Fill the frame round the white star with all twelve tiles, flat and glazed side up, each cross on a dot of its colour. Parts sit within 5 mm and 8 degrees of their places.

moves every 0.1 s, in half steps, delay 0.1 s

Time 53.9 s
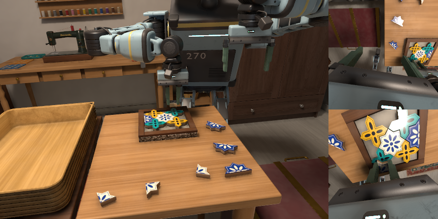C526 R505592450500600500400500495026e432535477 L559552419500600500401500512110e629513447

R528510520501490499500
R513514509
R503514503
R500510500
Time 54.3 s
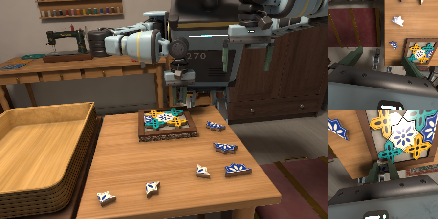C526 R510594454501600500401501489026e436535474 L559552419500600500401500512110e629513447

R500506500
R500504500
hold
hold
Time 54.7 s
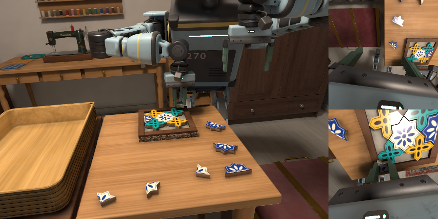C526 R510596454501600500401501489026e436536474 L559552419500600500401500512110e629513447

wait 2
R500502500
R500504500
R501506501500502500500
R501506501
R501506501
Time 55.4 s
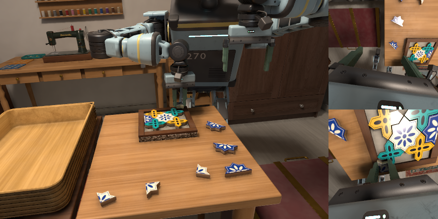C526 R510596454501600500401501489026e436537474 L559552419500600500401500512110e629513447

R500508500
R500510500
R500510500
R500510500
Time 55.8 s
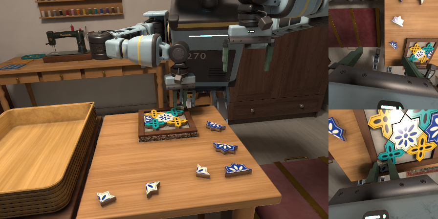C526 R510598454501600500401501490026e436538474 L559552419500600500401500512110e629513447

R500510500
R500508500
hold
hold
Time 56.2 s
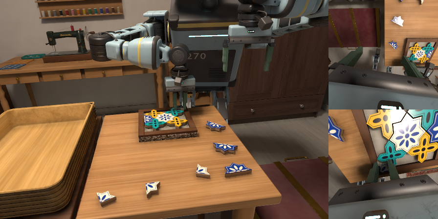C526 R510600454501600500401501490026e436539474 L559552419500600500401500512110e629513447

hold
R500500500500502500510
R500500500500502500508
hold
hold
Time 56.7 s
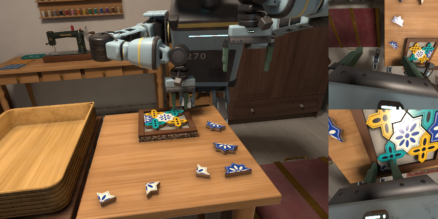C526 R510600454501600500400501490034e436539474 L559552419500600500401500512110e629513447

R500494500
R500484500
R500468500
R500454500500500503500
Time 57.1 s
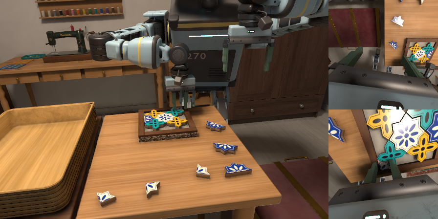C526 R510599454501600500400501490034e436538474 L559552419500600500401500512110e629513447

R499442499
R500436500
R500438500e503462500
R500446500e501462501
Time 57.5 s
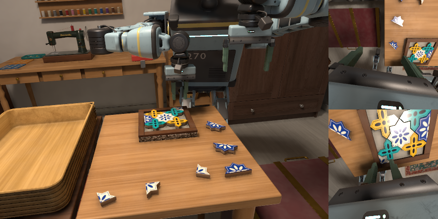C526 R510587454500600500400500490034e436532474 L559552419500600500401500512110e629513447

R500460500e501474501
R500472500
R500484500
hold
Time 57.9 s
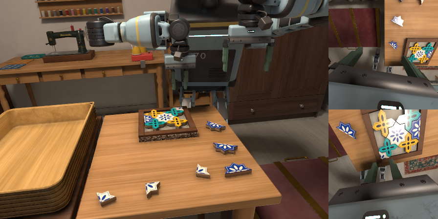C526 R510578454500600500400500490034e436527474 L559552419500600500401500512110e629513447

hold
hold
B500499501
B501496502
B503492505
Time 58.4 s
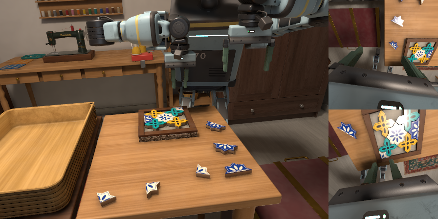C526 R510577454500600500400500490034e437526474 L559552419500600500401500512110e629513447

B505487508
B507482511
B508478513
B509475515
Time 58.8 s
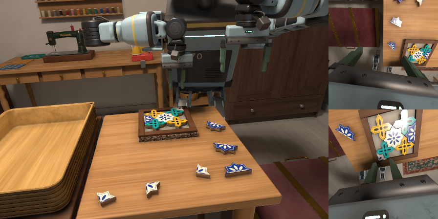C526 R507577452500600500401500488034e433526470 L556552417500600500400500509110e626513447

B511472517
B512469519
B513467521
B513465522
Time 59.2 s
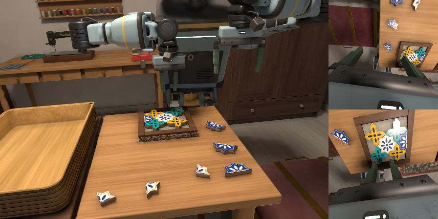C526 R499577446500600500402500482034e425526461 L550552414500600500400500504110e619513448

B514463523
B514462523
B515463523
B515463523
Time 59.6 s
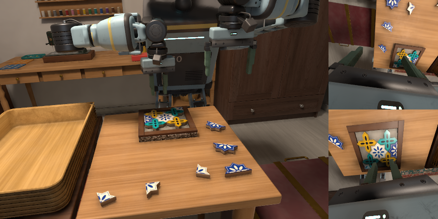C526 R490577438500600500403500476034e415526449 L543552411500600500400500497110e609513449

B514463523
B513464522
B513467521
B512469519
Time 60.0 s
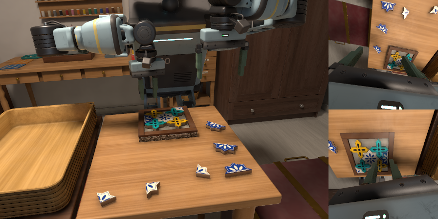C526 R481577430500600500405500469034e406526435 L536552406500600500400500490110e600513449

B511472518
B509475516
B508478514
B507482511
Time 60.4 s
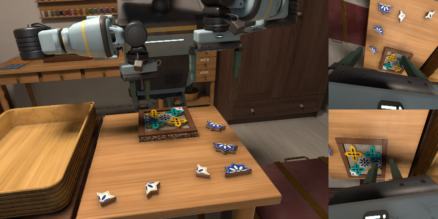C526 R475577424500600500407500464034e400526424 L532552402500600500401500485110e593513448

B505486508
B503491506
B502495503
hold
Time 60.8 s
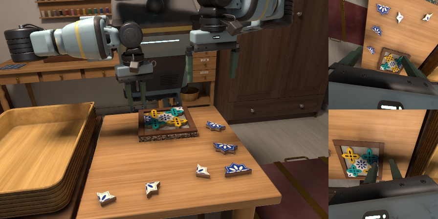C526 R473577421500600500408500462034e397526419 L530552401500600500401500483110e589513448

hold
hold
hold
hold
hold
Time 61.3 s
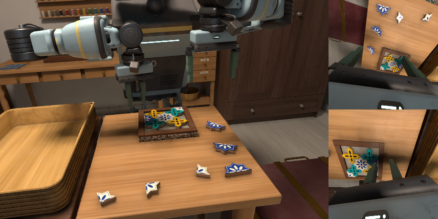C526 R473577421500600500408500462034e397526419 L530552401500600500401500483110e589513448

R497500486500512500500 L503512497500502500460
R495500470500524500500 L507526496500506500460
R491500451500532500500 L512542492500512500465
R486498433499534499500 L515556490500516500500
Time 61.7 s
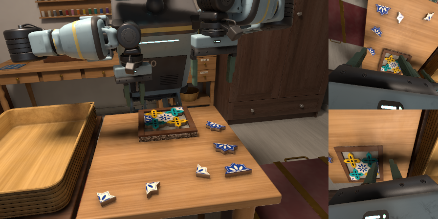C526 R472577416500600500404500473034e396526419 L531556400500600500401500486082e589515448

R480498416499536499500 L519572485500520500500
R480498404500536500500 L521582484500522500500
R480498399500538500500e508498497 L522590485500524500500
R481498397499538501500e513494495 L522592485500526500500e511542502
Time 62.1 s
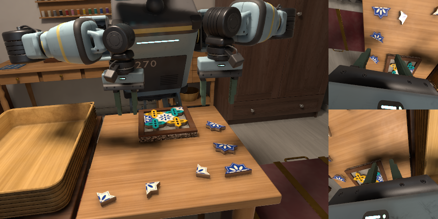C526 R468576398500600501400500500034e394527419 L535572397500600500400500501068e592523447

R480498399497538500500e515496495 L519588485500524500500
R480496402497538500500 L519584485500522500500
R481498414499536499500 L515576490500520500500
R486498427499534499500 L512562492499518501500
